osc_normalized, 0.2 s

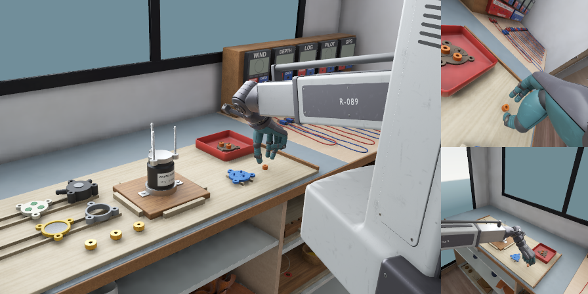R 698 2 51, 0 -1 -100, 49 -87 1, 33, tips 15 21 122, 23 70 123, 6 69 123, -8 31 78, -18 32 70. Base. Camera -399 533 572, 87 -31 -38, -32 -95 3

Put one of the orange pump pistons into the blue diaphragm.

[-0.001, 0.006, -0.005, -0.001, -0.001, -0.010, 0.44, 0.000, 0.008, 0.000, 0.000, 0.000, 0.000, 0.000, 0.000, 0.000, 0.000, 0.000, 0.000, 0.000, 0.000, 0.000, 0.000, 0.000, 0.000]
